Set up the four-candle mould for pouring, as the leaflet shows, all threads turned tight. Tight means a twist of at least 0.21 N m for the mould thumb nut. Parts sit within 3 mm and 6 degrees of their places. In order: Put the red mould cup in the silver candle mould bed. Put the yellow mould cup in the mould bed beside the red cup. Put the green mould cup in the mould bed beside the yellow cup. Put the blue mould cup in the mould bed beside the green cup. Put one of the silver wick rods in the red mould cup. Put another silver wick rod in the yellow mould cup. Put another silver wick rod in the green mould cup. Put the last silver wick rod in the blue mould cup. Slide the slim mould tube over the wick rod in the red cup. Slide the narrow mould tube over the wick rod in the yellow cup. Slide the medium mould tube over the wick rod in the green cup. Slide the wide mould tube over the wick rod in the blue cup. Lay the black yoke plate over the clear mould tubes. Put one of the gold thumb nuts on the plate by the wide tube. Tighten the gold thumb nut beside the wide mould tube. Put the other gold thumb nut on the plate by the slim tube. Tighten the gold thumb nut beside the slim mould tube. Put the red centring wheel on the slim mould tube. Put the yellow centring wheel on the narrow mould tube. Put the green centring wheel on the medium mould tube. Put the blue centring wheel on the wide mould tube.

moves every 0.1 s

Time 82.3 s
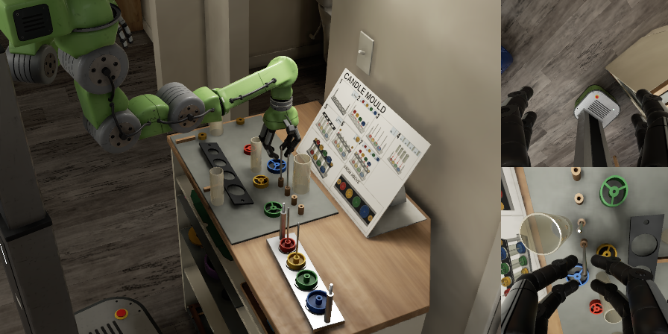C539 R520777613500600500405500468016t519484646i518516646m482516646r482484646e457713568 L384745721500600500595500468126t518574647i518426647m482426647r482574647e370709650

hold
hold
hold
R500500498500501500500
hold
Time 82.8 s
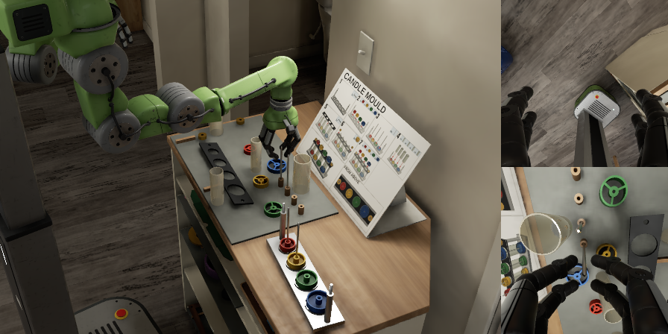C539 R520777613500600500405500468016t519484646i518516646m482516646r482484646e457713568 L384745721500600500595500468126t518574647i518426647m482426647r482574647e370709650

hold
hold
R499499499t500504500i500496500m500496500r500504500
hold
Rt500505500i500495500m500496500r500504500
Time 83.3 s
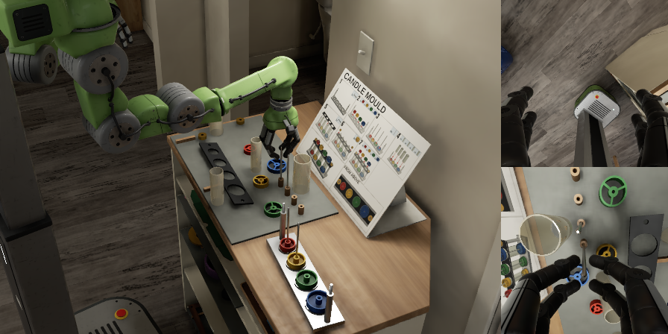C539 R520777613500600500405500468009t519488646i518513646m482513646r482487646e457713568 L384745721500600500595500468126t518574647i518426647m482426647r482574647e370709650

Rt500504500i500495500m500496500r500504500
Rt500504500i500495500m500496500r500504500
Rt500505500i500495500m500496500r500504500
Rt500499500i500500499m500495500r500505500
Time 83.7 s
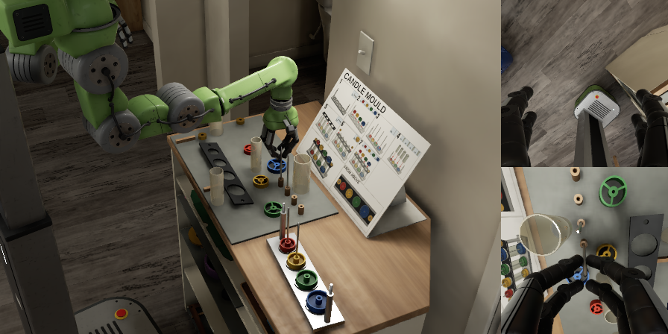C539 R520777613500600500405500468002t519492647i518510647m482508646r482491646e457713568 L384745721500600500595500468126t518574647i518426647m482426647r482574647e370709650

Ri500500499r500505500
Rt500504499i500495499m500498499r500502499
Rt500506498i500493498m500496498r500504498
Ri500493498
Ri500493497
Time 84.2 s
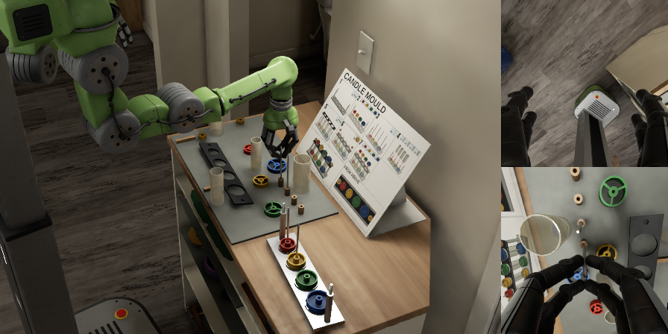C539 R520777613500600500405500468001t519492647i518509647m482507646r482493646e457713568 L384745721500600500595500468126t518574647i518426647m482426647r482574647e370709650

hold
hold
R499483500
R499467498
R499461485501500500500
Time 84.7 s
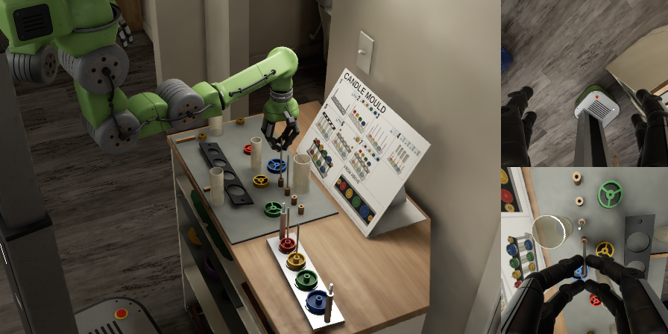C539 R520768612500600500405501468001t519492647i518509647m482506646r482493646e457710568 L384745721500600500595500468126t518574647i518426647m482426647r482574647e370709650

R498466467501500501500
R500473447
R503481433e492501472
R508490429499500501500e496507474
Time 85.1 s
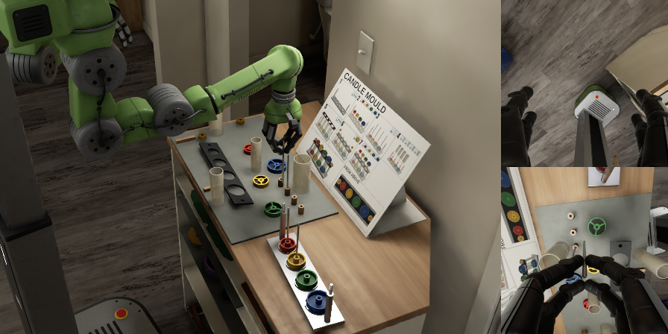C539 R521758590500600502405501468001t519492647i518509647m482506646r482493646e453708558 L384745721500600500595500468126t518574647i518426647m482426647r482574647e370709650

R512495432e502507478
R516497436e505502480
R518498438499499500500e507498481
R517499437e508496481
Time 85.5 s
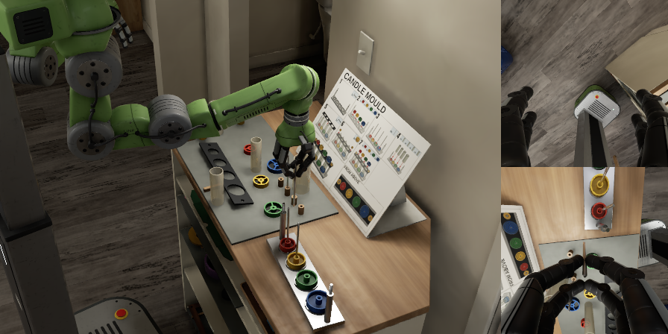C539 R528757564500600502405500467001t519492647i518509647m482506646r482493646e454710549 L384745721500600500595500468126t518574647i518426647m482426647r482574647e370709650

R516499436e509496481
R514500436499499499500
R511501436
R507504437
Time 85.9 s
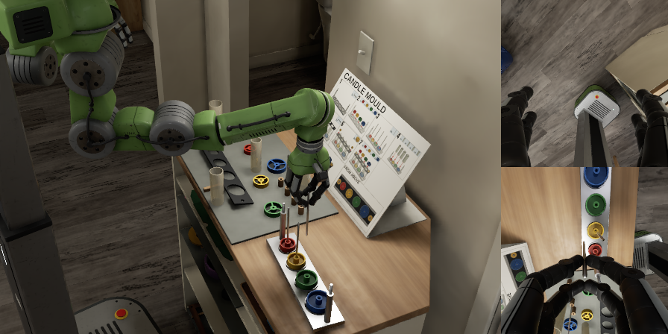C539 R534757537500600501406501466001t519492647i518509647m482506646r482493646e457708540 L384745720500600500595500468126t518574647i518426647m482426647r482574647e370709650

R503508440
R498516450499501500500
R495521464
R495516481
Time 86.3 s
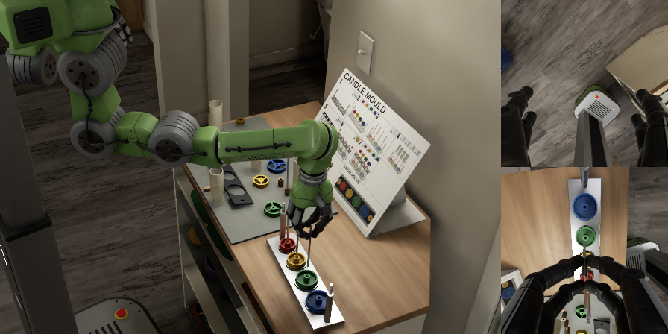C539 R533764518500600501405500467001t519492647i518509647m482506646r482493646e458710533 L384744720500600500595500468126t518574647i518426647m482426647r482574647e370709650

R498505494
hold
hold
R499499500
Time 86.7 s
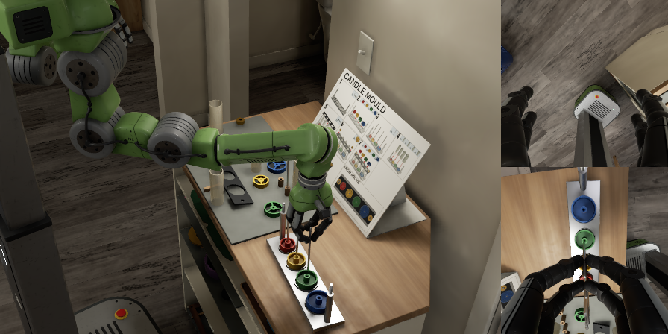C539 R533765518500600501405500467001t519492647i518509647m482506646r482493646e458711533 L384745720500600500595500468126t518574647i518426647m482426647r482574647e370709650

R499501499
R499507498501500501500
R499514498503500502500
R499516499
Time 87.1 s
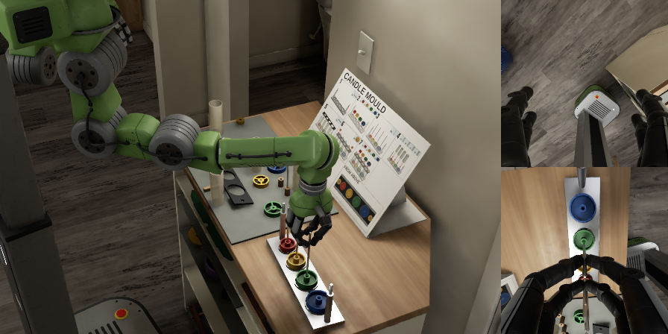C539 R533769518498600503405499467001t519492647i518509647m482506646r482493646e459712532 L384745720500600500595500468126t518574647i518426647m482426647r482574647e370709650

R500514500
R499513500
R498512500
hold
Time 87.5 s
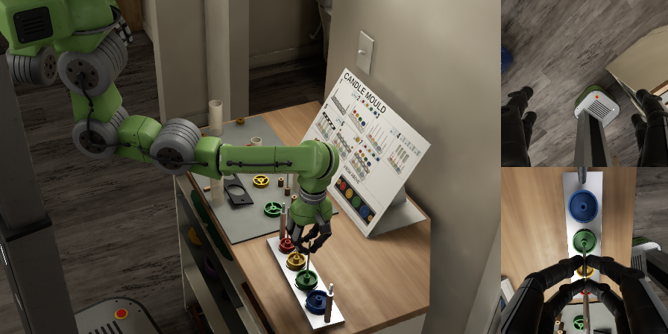C539 R533775518498600503405499467001t519492647i518509647m482506646r482493646e459714532 L384745720500600500595500468126t518574647i518426647m482426647r482574647e370709650

hold
R499499499
hold
Rt500503499i500495498m500497499r500502499
Rt500501500i500498500m500499500r500501500
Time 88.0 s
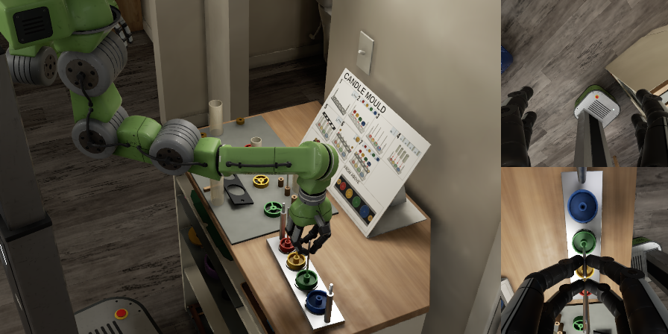C539 R533775518498600503405499467001t519492647i518509647m482507646r482493646e459715532 L384745720500600500595500468126t518574647i518426647m482426647r482574647e370709650

Rt500499500i500501500m500501500r500499500
Rt500499500i500501500m500501500r500499500
Rt500498500i500502500m500502500r500498500
Rt500498500i500503500m500503500r500497500
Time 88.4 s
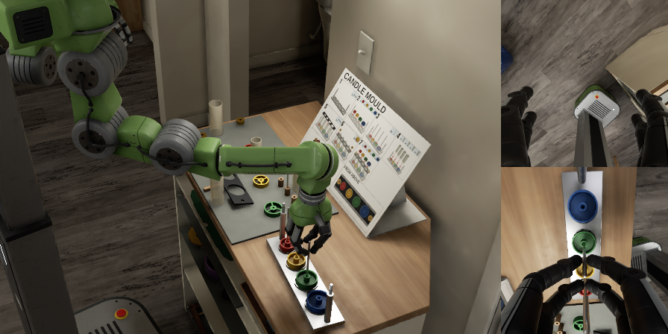C539 R533775518498600503405499467005t519490647i518511647m482508647r482491647e459715532 L384745720500600500595500468126t518574647i518426647m482426647r482574647e370709650

R499500500t500495500i500506500m500507500r500494500
Rt500495500m500507500r500493500
hold
hold
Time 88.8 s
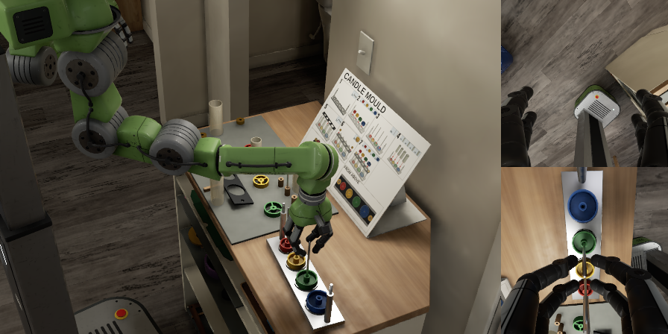C539 R533775518498600503405499467016t519485647i518516647m482515647r482484647e459715532 L384745720500600500595500468126t518574647i518426647m482426647r482574647e370709650

hold
hold
R499496499
R500481498500495500500
R500466498500490500500
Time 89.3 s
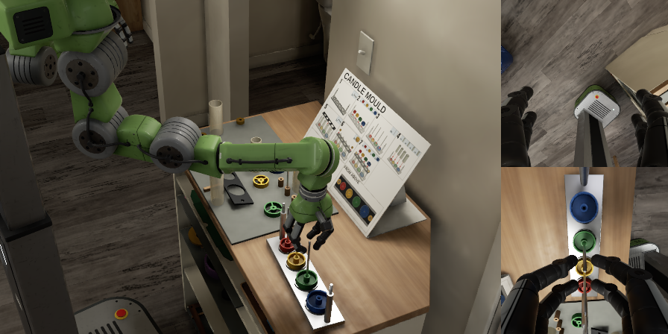C539 R534770517498600503407499463016t519484647i518516647m482516647r482484647e459713532 L384745720500600500595500468126t518574647i518426647m482426647r482574647e370709650

R496460505500486499500
R492464516500484499500
R490472532499481500500e492491513
R490482547499478500500e492501517
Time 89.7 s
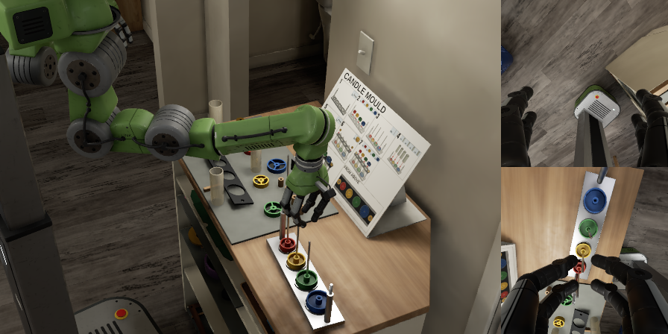C539 R531756527499600502419500441016t519484647i518516647m482516647r482484647e457707535 L384744720500600500595500468126t518574647i518426647m482426647r482574647e370709650

R490491559500475500500e492510520 Le500499501
R490495566500474500500e493507522
R491498571500473500500
R491502573501472500500
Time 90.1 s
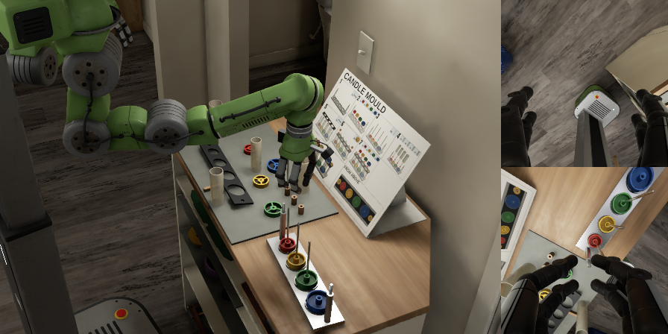C539 R527755555499600500447500415016t519484647i518516647m482516647r482484647e453710544 L384745721500600500595500468126t518574647i518426647m482426647r482574647e370709650

R491505572501472499500
R491507570501472499500
R491510566500473500500
R492514561500475500500
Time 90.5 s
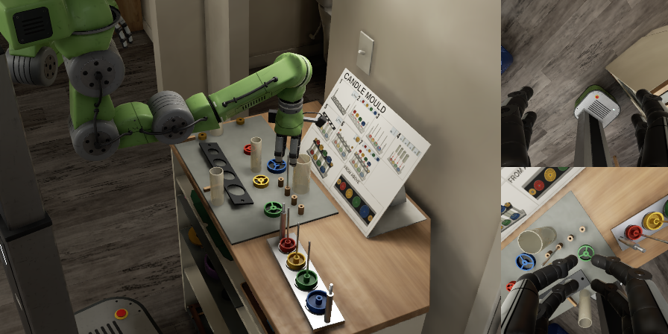C539 R524758583500600499484499401016t519484647i518516647m482516647r482484647e454710554 L384745721500600500595500468126t518574647i518426647m482426647r482574647e370709650

R493519553501478499500
R494520542501481499500
R496513524501488500500
R498505508
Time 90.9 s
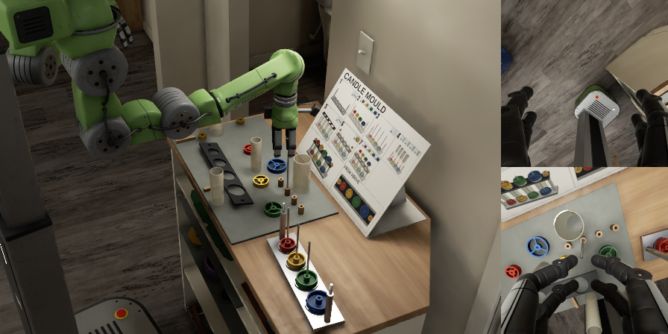C539 R522765598500600499507499400016t519484647i518516647m482516647r482484647e455712561 L384745721500600500595500468126t518574647i518426647m482426647r482574647e370709650

hold
hold
hold
hold
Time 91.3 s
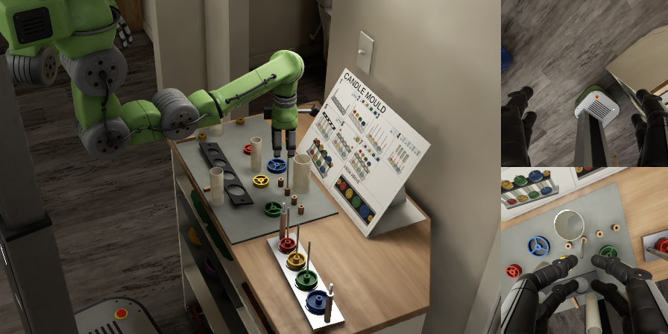C539 R522765598500600500507500400016t519484647i518516647m482516647r482484647e455713561 L384745720500600500595500468126t518574647i518426647m482426647r482574647e370709650

R500513501
R499525501
R498529500
R499522500501500499500
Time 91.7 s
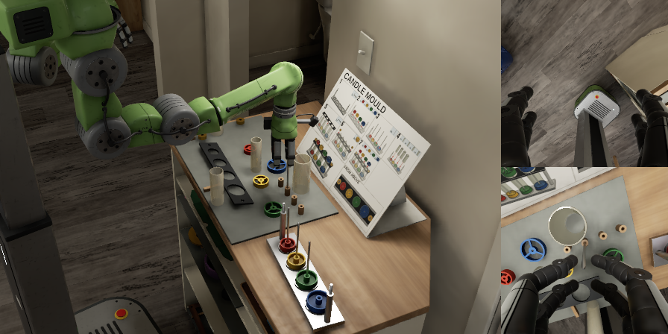C539 R522774599500600499507499400016t519484647i518516647m482516647r482484647e455716561 L384745721500600500595500468126t518574647i518426647m482426647r482574647e370709650

R499513499
R499504499
hold
hold
Rt500504499i500496499m500497500r500503500
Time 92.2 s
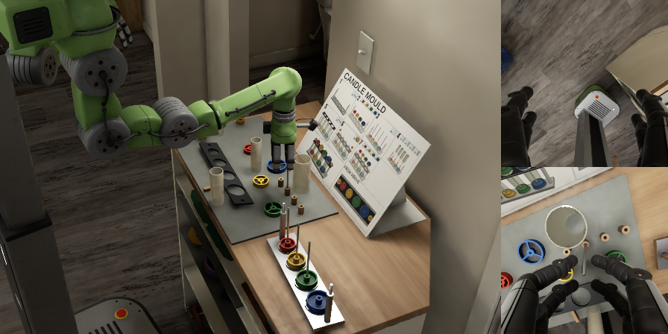C539 R522776599501600500507500400016t519484647i518516647m482516647r482484647e454718561 L384745721500600500595500468126t518574647i518426647m482426647r482574647e370709650

Rt500506499i500494499m500495500r500505500
Rt500506500i500494500m500495500r500505500
Rt500505500i500495500m500495500r500505500
Rt500505500i500495500m500495500r500505500
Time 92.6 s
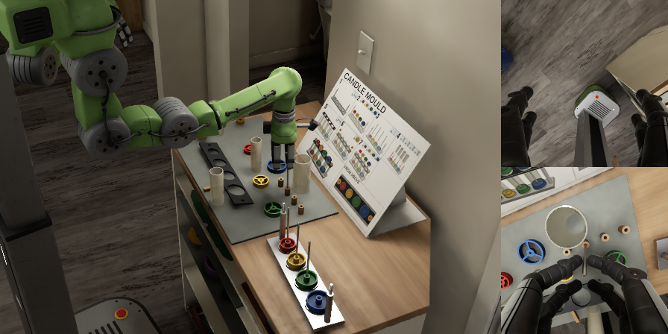C539 R522777599501600500507500400004t519491647i518511647m482511647r482489647e454718561 L384745721500600500595500468126t518574647i518426647m482426647r482574647e370709650

Rt500503500i500497500m500495500r500505500
Rt500500499i500500499m500495500r500505500
Rt500504498i500493497m500496498r500504498
Rm500496497r500504497
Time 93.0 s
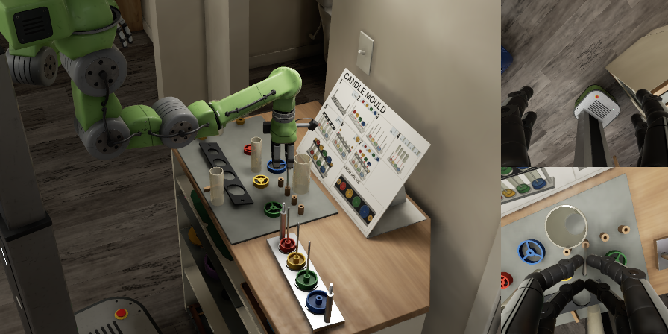C539 R522777599501600500507500400002t519492647i518510647m482507647r482493647e454718561 L384745721500600500595500468126t518574647i518426647m482426647r482574647e370709650

hold
Rt500505498r500504498
hold
hold
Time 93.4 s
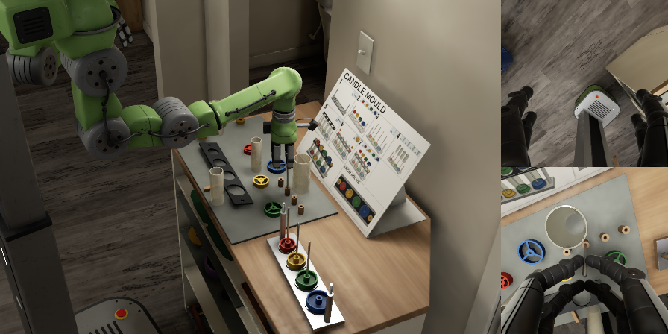C539 R522777599500600500507500400001t519493647i518509647m482506646r482493646e454718561 L384745721500600500595500468126t518574647i518426647m482426647r482574647e370709650

R499483499
R499467497501502499500
R504463487502508500500
R510470473502514502500
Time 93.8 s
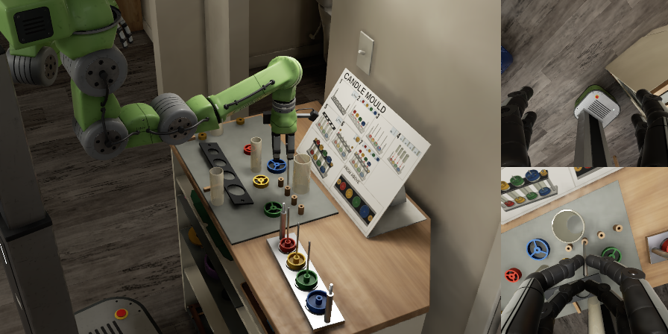C539 R522766597501600502502502400001t519493647i518509647m482506646r482493646e454715560 L384745721500600500595500468126t518574647i518426647m482426647r482574647e370709650

R518480456501517502500
R522489442500517501500
R521495438499516501500
R519496440498515500500
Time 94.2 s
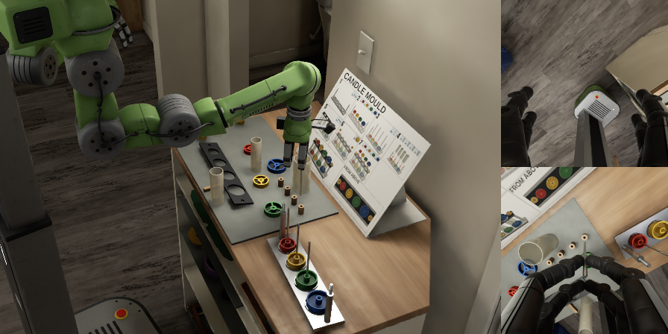C539 R530761576500600503478503402001t519493647i518509647m482506646r482493646e458712552 L384745721500600500595500468126t518574647i518426647m482426647r482574647e370709650

R517496443498515500500
R515497444499516500500
R512497445499516500500
R510497444499516500500
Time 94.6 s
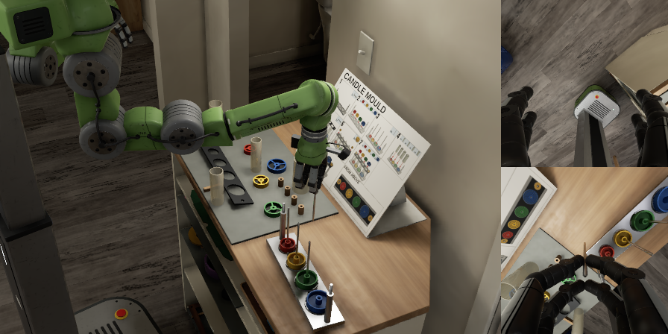C539 R537760552500600502456501410001t519493647i518509647m482506646r482493646e462711544 L384745720500600500595500468126t518574647i518426647m482426647r482574647e370709650

R508498443499516500500
R506498442499516499500
R503500442498517499500
R501501442499517500500
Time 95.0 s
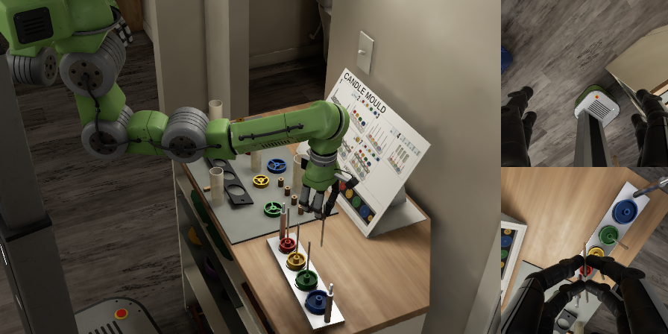C539 R540759528500600501436501423001t519493647i518509647m482506646r482493646e465710536 L384745720500600500595500468126t518574647i518426647m482426647r482574647e370709650

R498505443499516500500
R495507446499516500500
R493511454499514500500
R493512464499511500500
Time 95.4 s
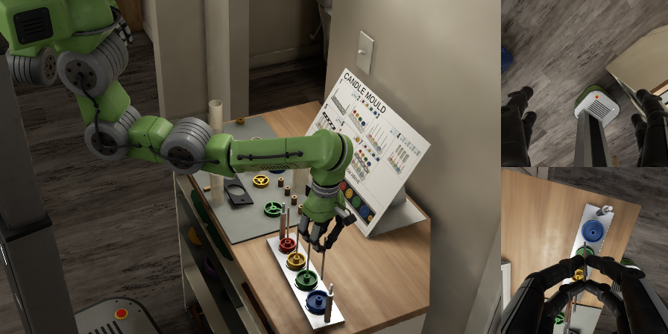C539 R539763506499600501420500440001t519493647i518509647m482506646r482493646e466711527 L384744720500600500595500468126t518574647i518426647m482426647r482574647e370709650

R495508480499506500500
R497503494
hold
hold
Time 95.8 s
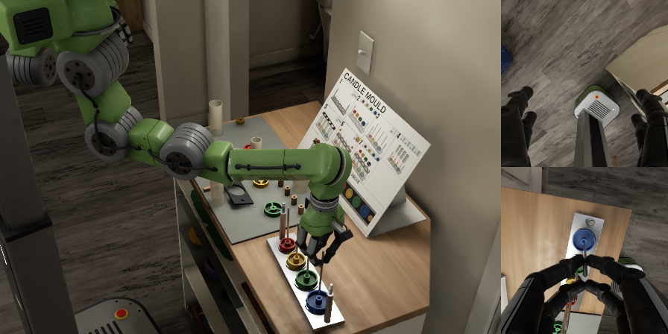C539 R538765500499600500417499444001t519493647i518509647m482506646r482493646e466712525 L384744720500600500595500468126t518574647i518426647m482426647r482574647e370709650

hold
hold
hold
R498499500
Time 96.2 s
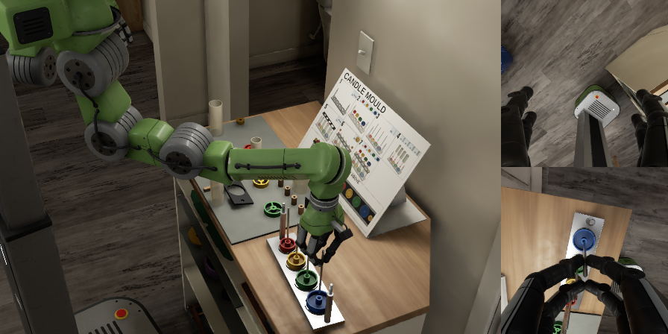C539 R538765500499600500417499444001t519493647i518509647m482506646r482493646e466712525 L384745720500600500595500468126t518574647i518426647m482426647r482574647e370709650

hold
hold
hold
R500507500501501500500
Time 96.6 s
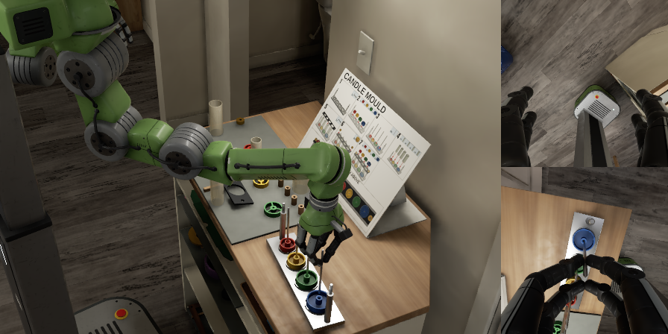C539 R538765501499600500417499444001t519493647i518509647m482506646r482493646e466712525 L384745720500600500595500468126t518574647i518426647m482426647r482574647e370709650

R501514500
R501516500501500500500
R500513500
R499512500
